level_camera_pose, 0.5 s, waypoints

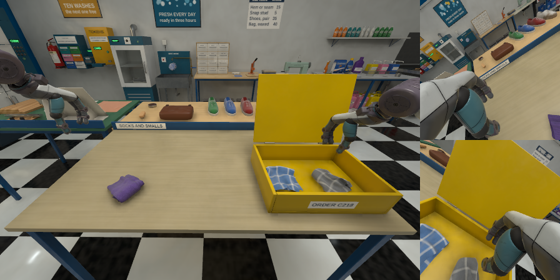R 494 344 530, 0 100 1, -1 -1 100, 45, tips 21 25 153, 34 91 155, 9 90 154. L -520 267 552, 0 100 0, 0 0 -100, 60, tips 21 -18 153, 34 -98 155, 9 -98 155. Base. Head 0 32. Camera 520, 0 52 85, 100 0 0
R623586382500600501499499600045t500500500i500500500m500500500 L370567388500600500500500400060t500500500i500500500m500500500 B500500500 E500500

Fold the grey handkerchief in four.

R629600370500600500554500584045i499500500
